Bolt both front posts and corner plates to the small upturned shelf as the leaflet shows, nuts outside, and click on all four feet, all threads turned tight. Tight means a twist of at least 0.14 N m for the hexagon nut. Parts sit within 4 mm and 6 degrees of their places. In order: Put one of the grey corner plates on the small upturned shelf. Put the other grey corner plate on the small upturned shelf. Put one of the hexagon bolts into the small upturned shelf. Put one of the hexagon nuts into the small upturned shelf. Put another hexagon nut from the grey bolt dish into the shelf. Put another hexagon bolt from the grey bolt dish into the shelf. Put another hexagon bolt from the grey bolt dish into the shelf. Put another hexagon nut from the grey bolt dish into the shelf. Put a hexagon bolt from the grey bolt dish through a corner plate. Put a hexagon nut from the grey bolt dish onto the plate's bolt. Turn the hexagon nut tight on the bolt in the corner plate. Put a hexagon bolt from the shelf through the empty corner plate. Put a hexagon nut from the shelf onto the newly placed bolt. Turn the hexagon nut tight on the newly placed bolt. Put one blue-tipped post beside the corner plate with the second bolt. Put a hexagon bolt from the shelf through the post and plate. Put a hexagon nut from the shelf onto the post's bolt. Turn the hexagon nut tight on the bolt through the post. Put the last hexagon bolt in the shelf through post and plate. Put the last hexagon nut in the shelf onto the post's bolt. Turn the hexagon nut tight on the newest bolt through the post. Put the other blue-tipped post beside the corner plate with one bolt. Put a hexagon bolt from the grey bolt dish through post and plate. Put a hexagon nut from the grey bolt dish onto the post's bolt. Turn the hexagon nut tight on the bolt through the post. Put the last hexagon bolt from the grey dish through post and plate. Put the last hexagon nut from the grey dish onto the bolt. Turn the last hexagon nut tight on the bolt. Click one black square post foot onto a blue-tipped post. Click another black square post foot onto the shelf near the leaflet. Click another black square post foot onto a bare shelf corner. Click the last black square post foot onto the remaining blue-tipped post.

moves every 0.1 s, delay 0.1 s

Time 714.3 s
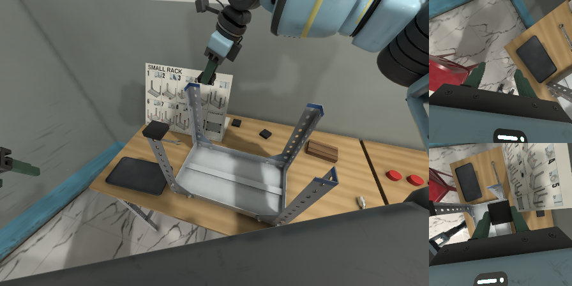C549 R494558363460590514532500595043e579519311 L381588297486594531591500542064e356545211 E490549

R501500501
hold
hold
hold
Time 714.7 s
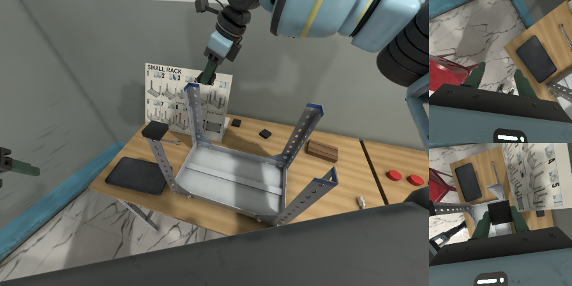C549 R494558363459590513532500595043e578519311 L381588297486594531591500542064e355545211 E490549

R500500500
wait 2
R488501502500500499500
R477503505500500498500
R472505506
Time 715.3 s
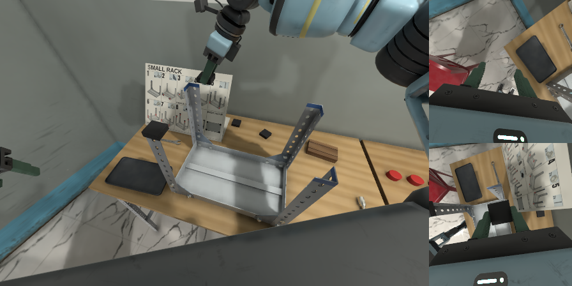C549 R492558364459590513532500595043e576519311 L381588297486594531591500542064e355545211 E490549

R474505506500500499500
R484507504500500499500
R493509502
R499508501500500500500
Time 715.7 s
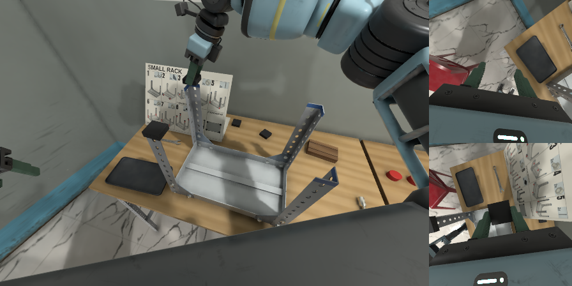C549 R482560366462592513532500595043e565520313 L381588297486594531591500542064e356545211 E490549

R500508500
R500507500
R500507500
hold
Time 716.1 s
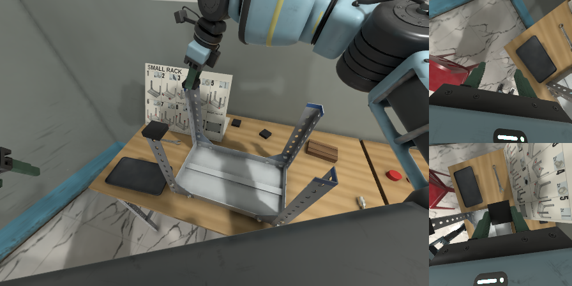C549 R481564366462592513532500595043e564522313 L381588297486594531591500542064e355545211 E490549

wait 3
R500500500
hold
R501501500
hold
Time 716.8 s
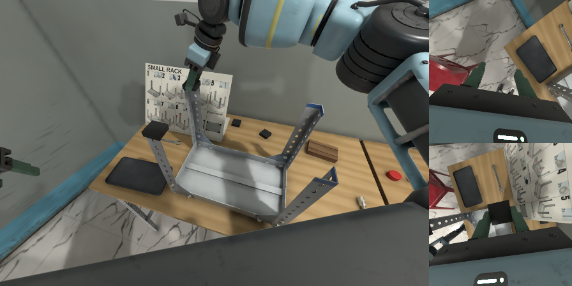C549 R481565366462592513532500595043e564523313 L381588297486594531591500542064e355545211 E490549

hold
hold
R500503500
R500507500
R500509500
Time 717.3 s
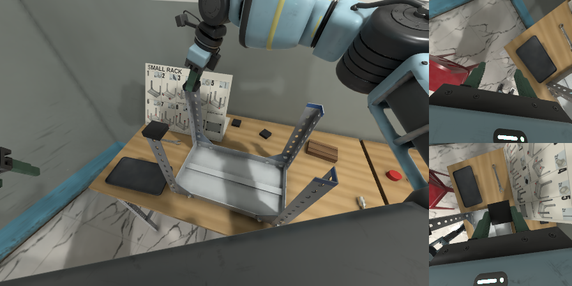C549 R481566366462591513532500595043e565523313 L381588297486594531591500542064e355545211 E490549

R501509500
R501513500
R501516500
R501517500
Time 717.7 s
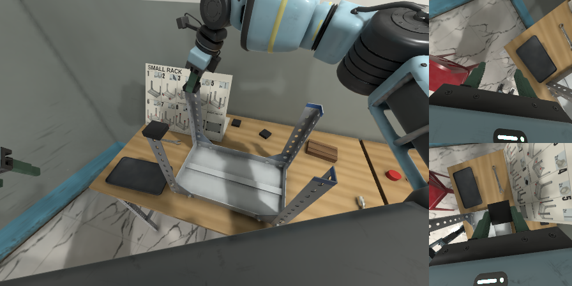C549 R481567367460591514532499595043e566524314 L381588297486594531591500542064e355545212 E490549

hold
hold
R501511500
R501507500e496499500
R501502500e496496499
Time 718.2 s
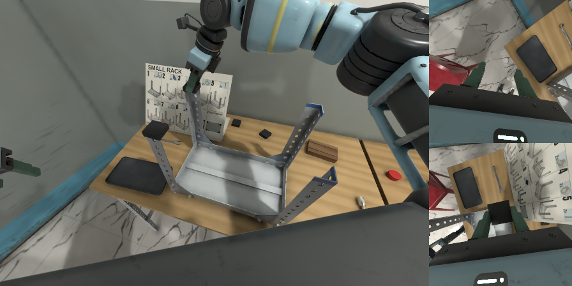C549 R481567366460591514532500595043e566524314 L381588297486594531591500542064e355545212 E490549

R501498500e496494498
R501497500e496497499
hold
hold
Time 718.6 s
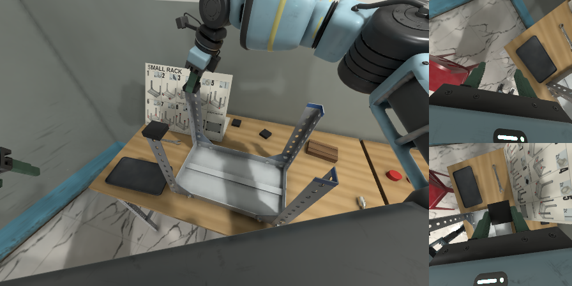C549 R481567366461591513532500595043e566523313 L381588297486594531591500542064e355545211 E490549

hold
R501497500500500499520
hold
hold
hold
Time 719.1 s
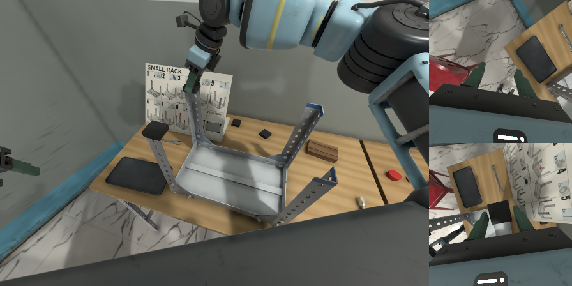C549 R482566366461591513532500595061e565523313 L381588297486594531591500542064e355545211 E490549

R500499499
R504485499
R509469499500500501500
R516455502501501505500
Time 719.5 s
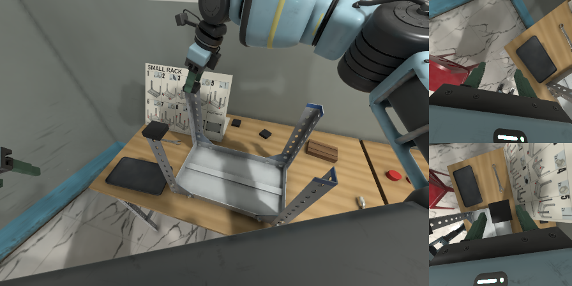C549 R482563366462592513532500595063e565521313 L381588297486594531591500542064e355545211 E490549

R520449507502502509500e521484493
R525446512503502513500e527486492
R529448514503503514500
R536454516503504515500
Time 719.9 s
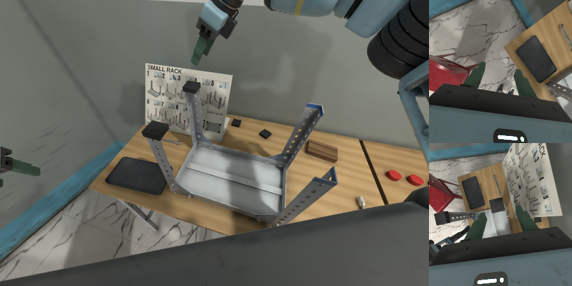C549 R490542368451586517534501594063e574515310 L381588297486594531591500542064e355545211 E490549

R542461517503504516500
R550475519503505516500
R554490519502506515500e543514491
R554509518501507512500
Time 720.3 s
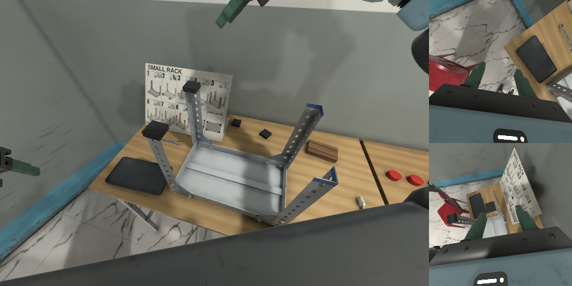C549 R508525376434572524539505592063e589516307 L381588297486594531591500542064e355545211 E490549

R551522515500507508500
R547537513499506505500
R542543512499506503500
R538550510499507500500
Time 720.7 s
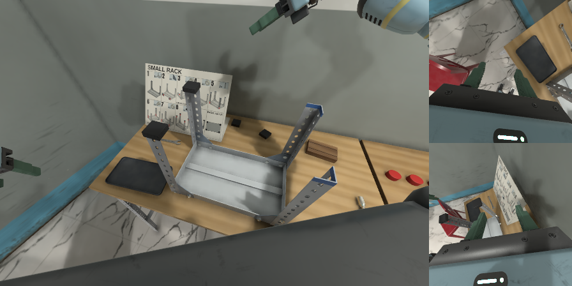C549 R530533383428562531547510588063e606527302 L381588297486594531591500542064e355545211 E490549

R534553508499507499500e523521488
R529555506499506498500e519519489
R526557505498506497500e514519491
R524558505498506496500e511518492
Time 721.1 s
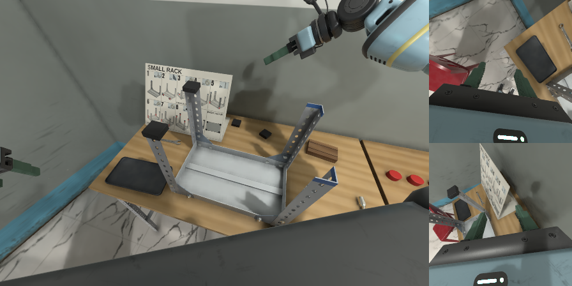C549 R545555386432563537555511583063e616536297 L381588297486594531591500542064e355545211 E490549

R522560505499506495500
R519562503499506495500
R516559502499505495500
R514556502499505495500
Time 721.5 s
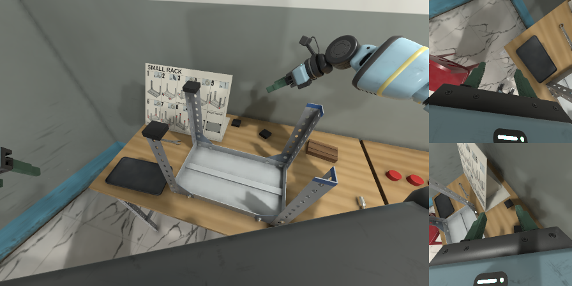C549 R555581388439568542563509577063e620545294 L381588297486594531591500542064e355545211 E490549

R511553502499505495500e499513500
R509548501500504496500e498511501
R507544500500503496500
R507540500500503496500
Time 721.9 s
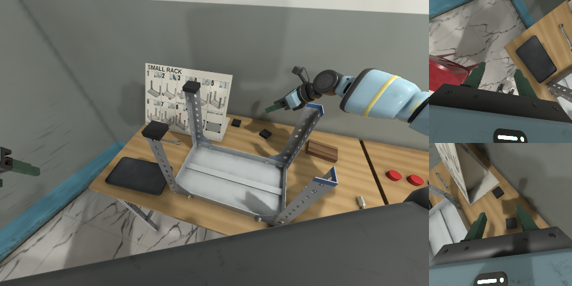C549 R560604389447572545569506572063e620551294 L381588297486594531591500542064e355545211 E490549

R506539500499504497500
R505538500499504497500
R503538500500503497500
R504538500500503497500
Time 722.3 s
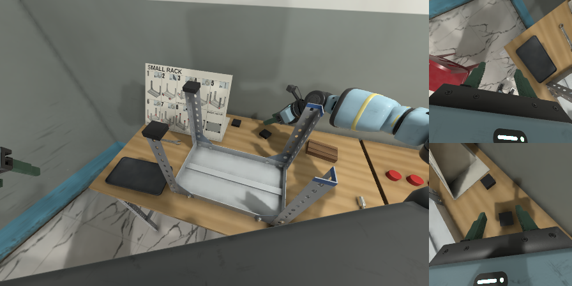C549 R562621389453575546572503569063e617557296 L381588297486594531591500542064e355545211 E490549

R503535500500502497500e491510505
R502521500e494504504
R501507500500501499500e498501501
hold
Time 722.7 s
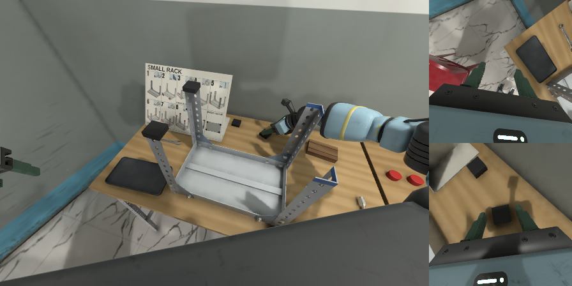C549 R563635389457576548574500567063e614561297 L381588297486594531591500542064e355545211 E490549

hold
R499508499500499500500
R499515499
R499517499
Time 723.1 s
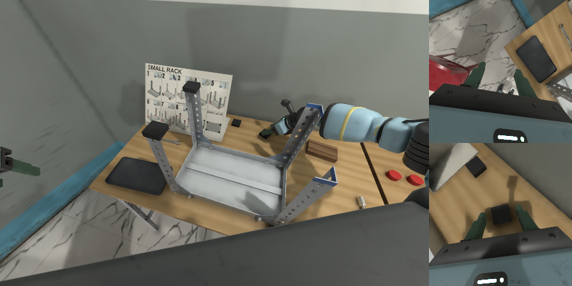C549 R563636389457577548575500567063e614562297 L381588297486594531591500542064e355545211 E490549

R500512500
R500507500
hold
R500500500
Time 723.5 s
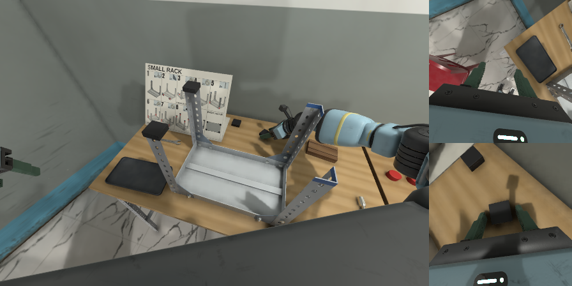C549 R563642389457577548574500567063e612566297 L381588297486594531591500542064e355545211 E490549

R500500500500500500460
R500500500500500500460
R500500500500500500460
R500500500500500500460
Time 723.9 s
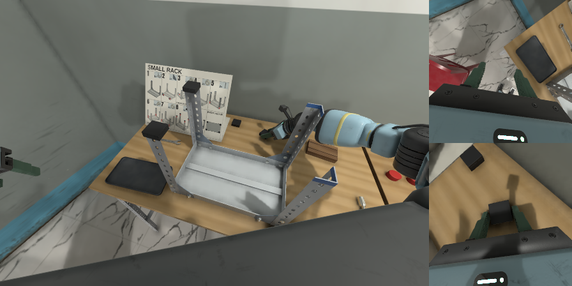C549 R563642389457577548574500567044e612566297 L381588297486594531591500542064e355545211 E490549

R500500500500500500490
R500500500500500500490
R500500500500500500490
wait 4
R501485500
R504468500499499499500
R512454501497498498500
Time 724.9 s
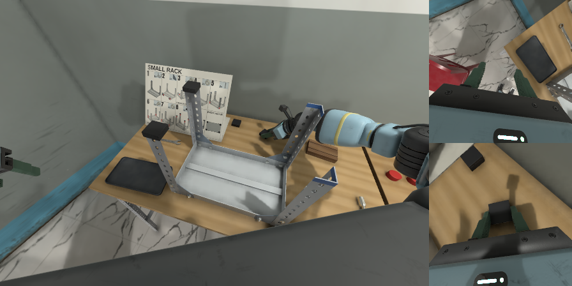C549 R563640389457577548574500567043e613565297 L381588297486594531591500542064e355545211 E490549

R520449501494496498500
R523444498493496498500e511472496
R522442494493495497500e510470495
R520441489493495497500e510473493
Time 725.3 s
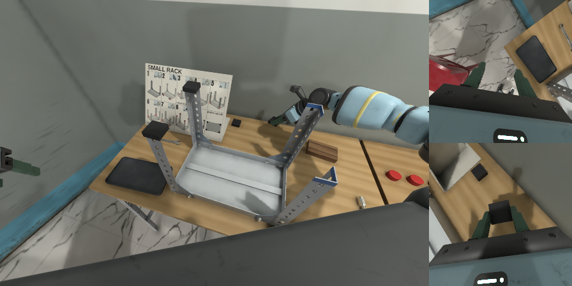C549 R571618389457581541571503570043e618554295 L381588297486594531591500542064e355545211 E490549

R517441484493495498500e510475492
R514442479493494499500
R511443475494494499500
R508444470494494499500
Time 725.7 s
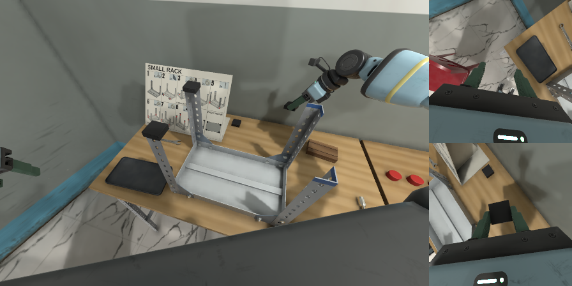C549 R578593382457586529566507575043e623543291 L381588297486594531591500542064e355545211 E490549

R506447465495494499500
R504449461496493500500
R502452458497492501500e514487480
R499456454499492502500e516489476
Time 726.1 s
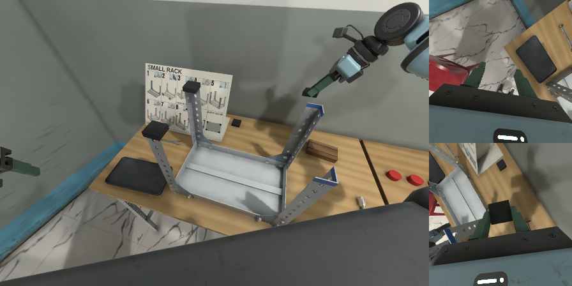C549 R581570367456588520559511580043e629536284 L381588297486594531591500542064e355545211 E490549

R497460450501491504500
R496469445504488506500
R498480444507486507500
R503502457512487508500
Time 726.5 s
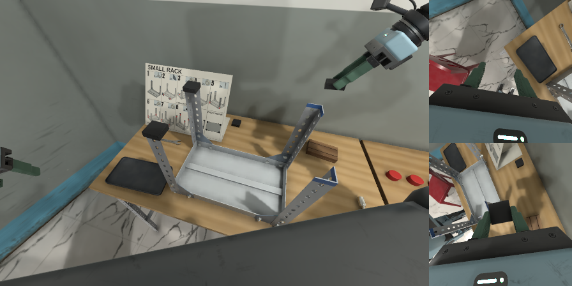C549 R581553346450585515546512588043e637535271 L381588297486594531591500542064e355545211 E490549

R508521473514490508500
R506520488509494506500
hold
R499501500
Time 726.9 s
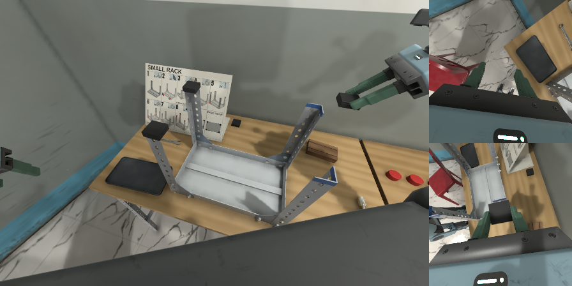C549 R583557333439577521533500595043e644543255 L381588297486594531591500542064e355545212 E490549

hold
R499501500
R491502503500500499500
R480503507500499498500
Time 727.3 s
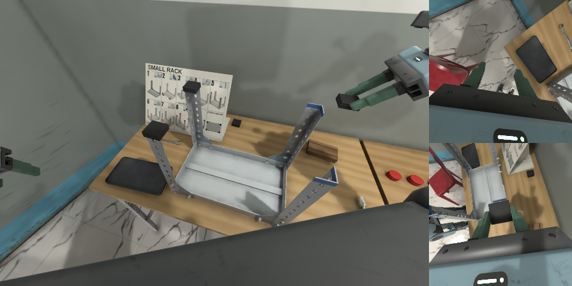C549 R583557333439577520532500595043e644543254 L381588297486594531591500542064e355545211 E490549

R474504509499499497500
R475504509499500497500
R478504507500500498500
R482505506500500498500
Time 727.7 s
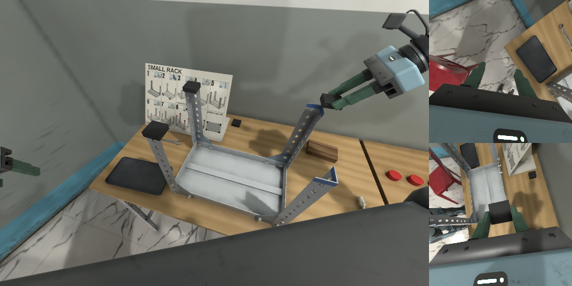C549 R574559336442579519531500595043e642540261 L381588297486594531591500542064e355545211 E490549

R489507503
R496508501
R500507500
R501507500
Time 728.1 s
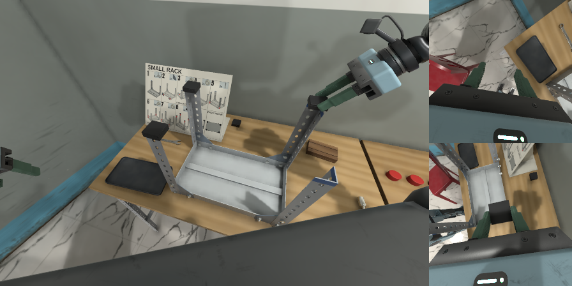C549 R568562338443580519531500595043e640540265 L381588297486594531591500542064e355545211 E490549

R500507500
R500506500
R500503500
hold
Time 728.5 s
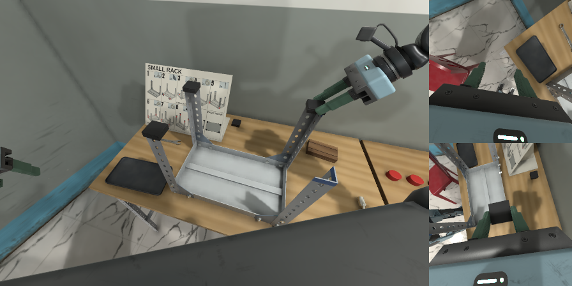C549 R568565338443580519531500595043e640540264 L381588297486594531591500542064e355545211 E490549

hold
R500503500
R500507500
R500509500
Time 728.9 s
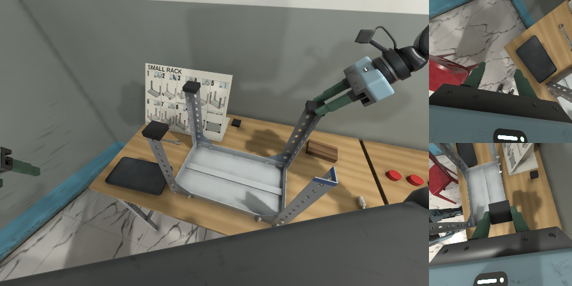C549 R568565338443580519531500595043e640541264 L381588297486594531591500542064e355545211 E490549

R500512500
R500515500
R500517500
R500517501
